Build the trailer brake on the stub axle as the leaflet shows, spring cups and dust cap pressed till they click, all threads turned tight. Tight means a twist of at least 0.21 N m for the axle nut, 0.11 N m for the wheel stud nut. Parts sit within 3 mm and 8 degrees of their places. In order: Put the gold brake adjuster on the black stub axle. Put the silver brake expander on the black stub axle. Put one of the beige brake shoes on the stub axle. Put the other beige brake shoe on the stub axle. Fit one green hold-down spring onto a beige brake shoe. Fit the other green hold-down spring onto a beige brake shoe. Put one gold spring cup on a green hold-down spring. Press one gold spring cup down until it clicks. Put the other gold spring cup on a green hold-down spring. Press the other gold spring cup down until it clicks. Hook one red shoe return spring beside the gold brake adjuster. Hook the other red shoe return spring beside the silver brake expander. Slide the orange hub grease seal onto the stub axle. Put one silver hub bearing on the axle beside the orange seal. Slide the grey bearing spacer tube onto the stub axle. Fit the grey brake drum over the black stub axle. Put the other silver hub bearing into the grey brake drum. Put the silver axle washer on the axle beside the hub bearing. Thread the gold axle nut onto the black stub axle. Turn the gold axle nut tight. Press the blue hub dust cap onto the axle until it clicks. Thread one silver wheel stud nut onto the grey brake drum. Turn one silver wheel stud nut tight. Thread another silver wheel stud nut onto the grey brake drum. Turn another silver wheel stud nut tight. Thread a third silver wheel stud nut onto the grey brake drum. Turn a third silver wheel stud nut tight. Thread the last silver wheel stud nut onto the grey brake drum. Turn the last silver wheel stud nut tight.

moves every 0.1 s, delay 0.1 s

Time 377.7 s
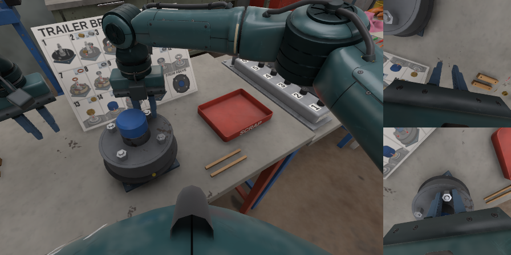C548 R471589338500600499594500533025e540529311 L415587321500600500422500437025e369533262

R500500500500445500500
R500500500499446501500e501502500
R500500500499446501500
R500500500500446500500
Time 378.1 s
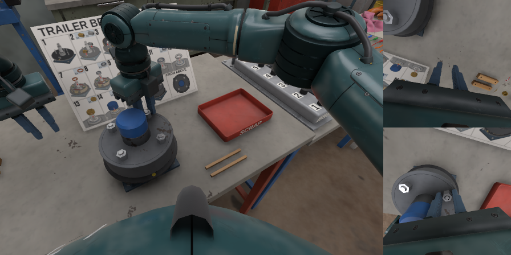C548 R471589338501600499548500588025e540530311 L415586321500600500422500437025e369533262

R500501500500446500500e500502500
R500500500500445501500
R500499500500446501500
R500500501500446500500e500502500
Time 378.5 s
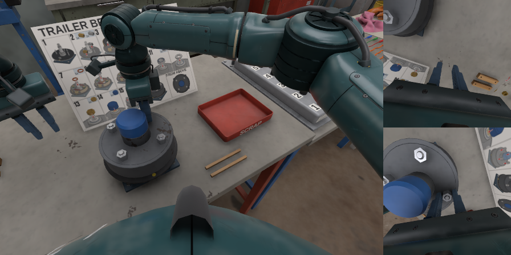C548 R471589338501600500467500594025e540532311 L415587322500600500422500437025e369533262

R500501500500445500500
R500500500500446500500
R500500500500445501500e501500501
R500500500500445501500
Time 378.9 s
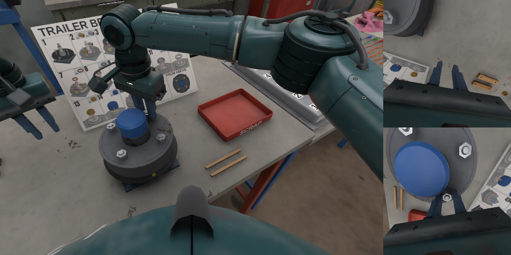C548 R471589338501600501408500540025e540533311 L415587322500600500422500437025e369533262

R500500500500445500500
R500500500500449500500
R500500500500469500500
R500500500500489500500
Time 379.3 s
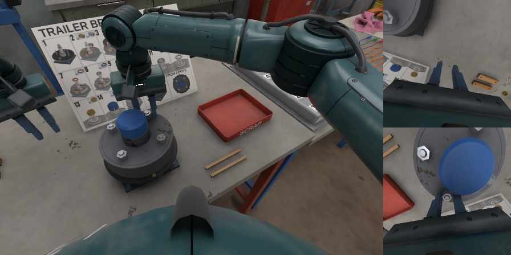C548 R471589338500600501406500465025e541535311 L415587322500600500422500437025e369533262

hold
hold
R500500500500513500488e501496499
R500500500500527500500
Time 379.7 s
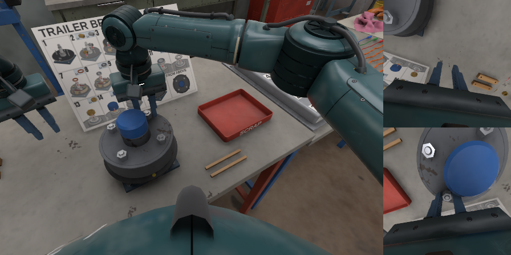C548 R471589338500600501407500463025e541535311 L415587322500600500422500437025e369533262

R500500500500540500500
R500500500500550500500
R500500500500553500500e498496500
R500500500500554499500
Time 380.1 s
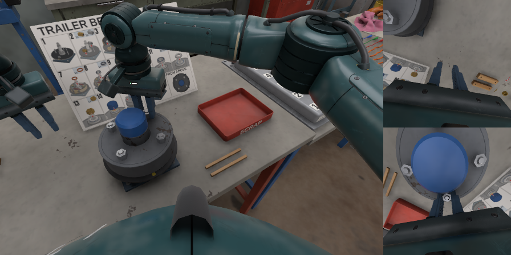C548 R471589338500600501404500527018e541533311 L415586322500600500422500437025e369533262

R500500500500554499500
R500500500500555499500e499497499
R500500500500555499500
R500500500500555499500
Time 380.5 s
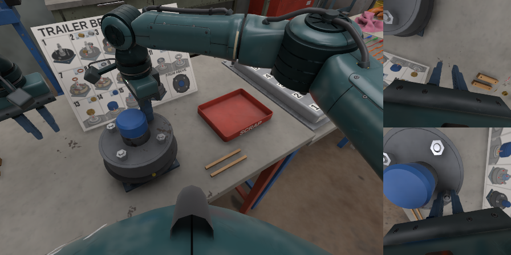C548 R471589338500600501464500593018e540532311 L415587322500600500422500437025e369533262

R500500500500554499500e498496499
R500500500500554499500
R500500500500554499500
R500500500500554499500e499496499
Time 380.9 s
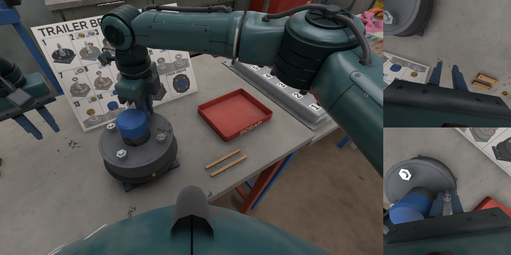C548 R471589338501600500536500593018e540531311 L415587322500600500422500437025e369533262

R500499500500554499500
R500499500500554499500
R500499500500555500500e500496500
R500499500500555500500
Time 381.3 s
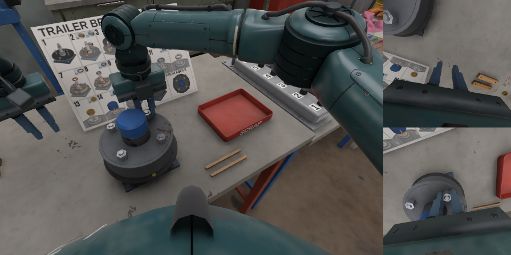C548 R471589338500600499593500537018e540530311 L415587322500600500422500437025e369533262

R500499500500554499500
R500499500500553499500e499495499
R500499500500554500500
R500499501500555499500e500492498
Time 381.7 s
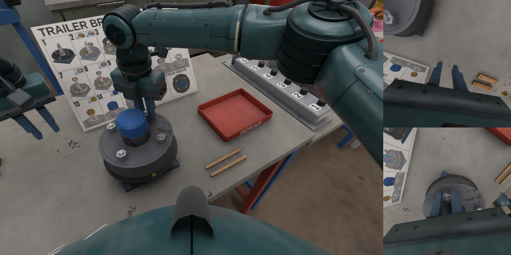C548 R471589338499600499590500456018e540528310 L415587321500600500422500437025e369533262

R500499501500555499500
R500499501501555499500
R500499501500554499500
R500499500500550499500e498492498
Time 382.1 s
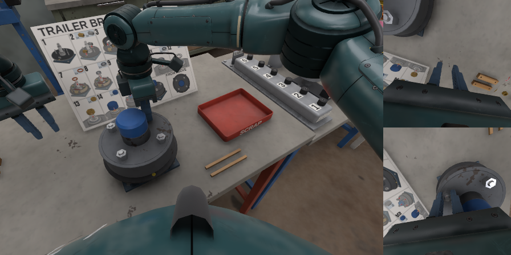C548 R471589338498600500517500402018e540526310 L415586322500600500422500437025e369533262

R500499500500531499500
R500499500500511499500
hold
hold
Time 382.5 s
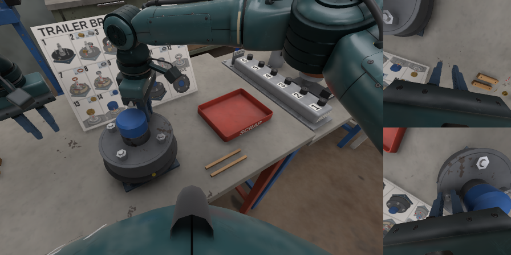C548 R471589338499600500489500401018e540524310 L415586322500600500422500437025e369533262

R500499500500487500510
R500499500500472500507
R500499500500458500500
R500501500499448500500e498506501
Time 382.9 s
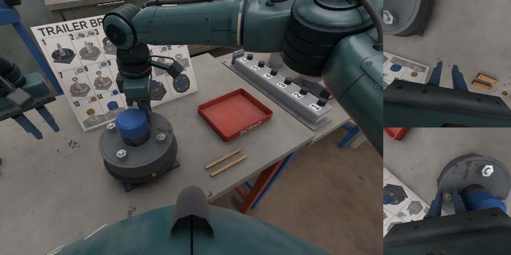C548 R471589338499600500518501402025e540525310 L415586322500600500422500437025e369533262

R500501500499444500500
R500501499500442500500
R501500500500442500500e500503500
R501500500500443500500
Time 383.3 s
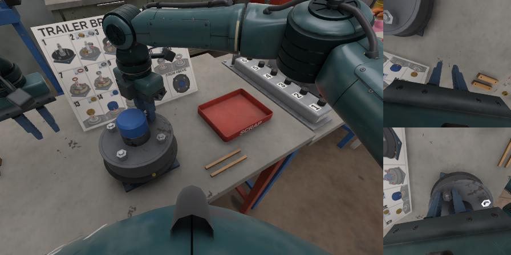C548 R471589338500600499586500449025e540528310 L415587322500600500422500437025e369533262

R500500500500442501500
R500500500499442501500e498504501
R500500500500443500500
R500500500500443500500
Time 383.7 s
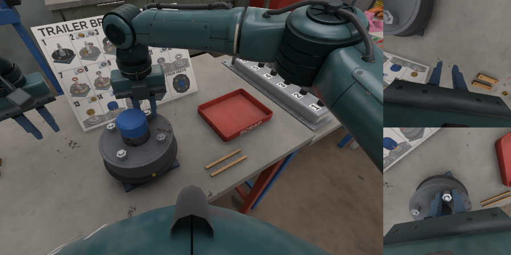C548 R471589338500600499594500534025e540530311 L415587322500600500422500437025e369533262

R500500500500443500500e500503500
R500500500500443501500
R500500500500442501500
R500500500500442500500e500501500
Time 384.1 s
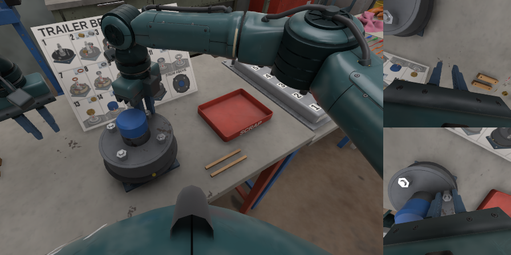C548 R471589338501600500534500594025e540531311 L415587322500600500422500437025e369533262

R500500500500442500500
R500500500500443500500
R500501500500443500500e501501500
R500500500500446500500
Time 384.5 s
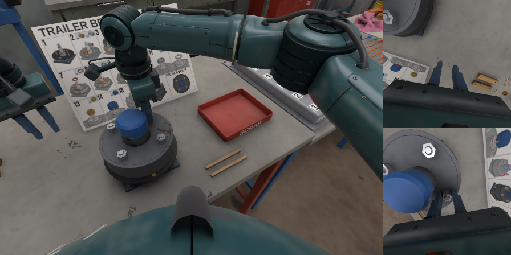C548 R471589338501600501449500586025e540533311 L415587322500600500422500437025e369533262

R500499500500467500500
R500500500499489500500
hold
hold
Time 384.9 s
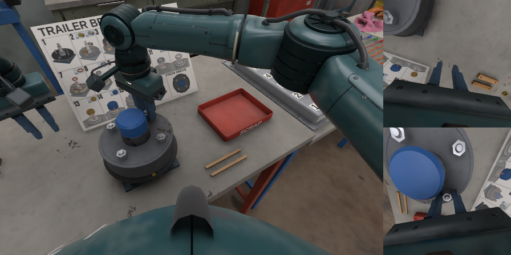C548 R471589338501600501419500559025e540533311 L415586322500600500422500437025e369533262

R500500500501513500475
R500500500501527500500
R500500500500540500500e499497500
R500500500500551500500
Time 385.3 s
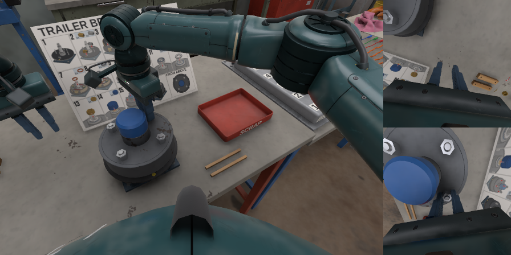C548 R471589338501600501438500579018e540533311 L415586322500600500422500437025e369533262

R500500500500555499500e498497499
R500500500500556499500
R500500500500555499500e499497499
R500500500500555500500
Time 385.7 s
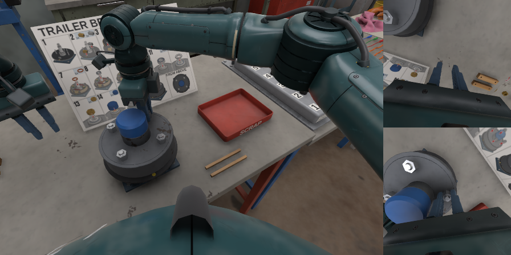C548 R471589338501600500517500599018e540532311 L415587321500600500422500437025e369533262

R500500500500556500500e500497500
R500500500500557499500
R500500500500556499500e499495499
R500500500500555500500
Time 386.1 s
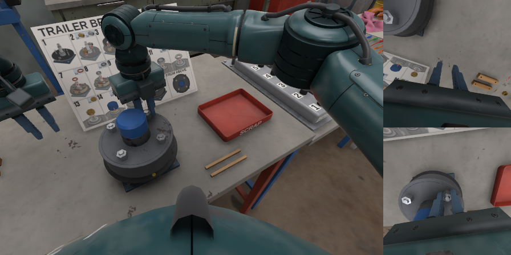C548 R471589338501600499585500552018e540531311 L415586322500600500422500437025e369533262

R500500500500556499500
R500500500500555499500e500495499
R500500500500555499500
R500500500500556499500
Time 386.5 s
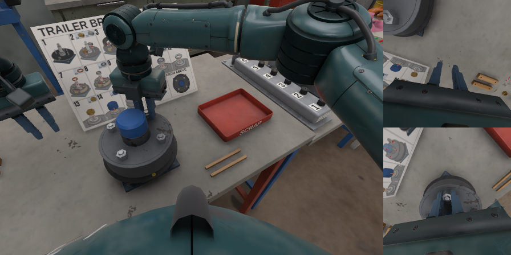C548 R471589338499600499596500470018e540529311 L415586322500600500422500437025e369533262

R500500500500556499500e499493499
R500500500500553499500
R500500500500543499500
R500500500500531499500
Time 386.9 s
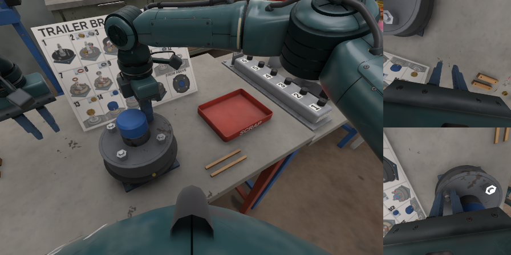C548 R471590338498600500544500410018e541527310 L415587322500600500422500437025e369533262

R500500500500522499500
R499500500500517499500
R499500500500514499500
R499500500500510499500
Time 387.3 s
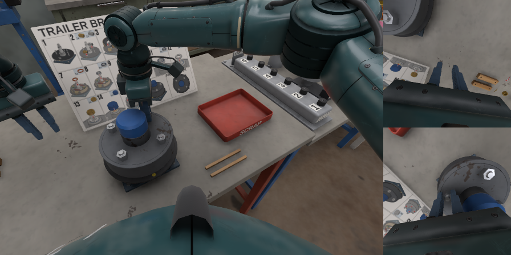C548 R471590338499600500512500401018e540526310 L415587322500600500422500437025e369533262

R499500500500506500500
hold
hold
R499500500500500500510
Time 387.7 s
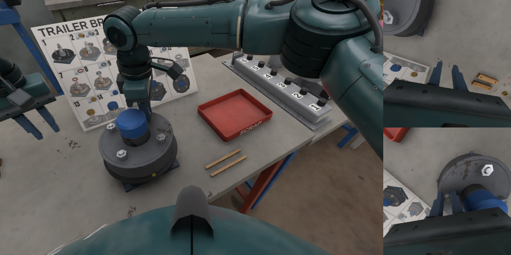C548 R471590338499600500507500400018e540526310 L415587322500600500422500437025e369533262

R499500500499500500507
hold
R500500500500500500500
R501499500
